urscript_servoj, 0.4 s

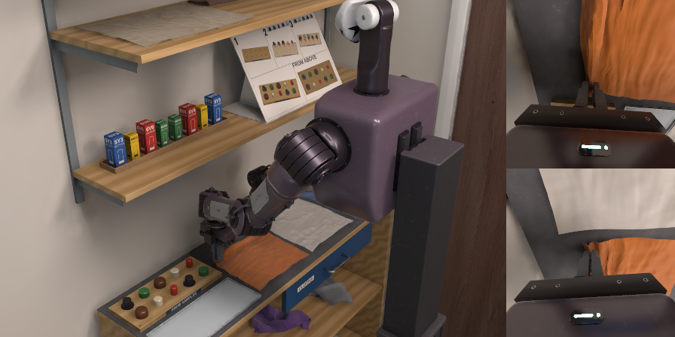R joints 19 -3 -4 60 8 -78 87, 544 -183 841, 2 0 -100, -100 0 -2, 2. L joints 35 -5 -30 39 -34 -68 -30, 546 22 842, 2 0 -100, -100 0 -2, 9. Torso joints 916. Base. Camera -575 1154 1966, 58 -68 -45, -76 -64 -1
servoj([0.3307, -0.0578, -0.0775, 1.0472, 0.1466, -1.3528, 1.5176]) # right
rq_move(250) # right
servoj([0.6139, -0.0927, -0.5275, 0.6840, -0.5959, -1.1804, -0.5196]) # left
rq_move(235) # left
set_torso([0.916])
set_base([0.000, 0.000, 0.0000])

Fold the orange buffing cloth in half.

servoj([0.2140, -0.0441, -0.1032, 1.2725, 0.1702, -1.3885, 1.5078]) # right
rq_move(255) # right
servoj([0.4889, -0.0191, -0.5407, 0.9883, -0.6590, -1.2729, -0.4237]) # left
rq_move(240) # left
set_base([0.000, 0.000, 0.0002])
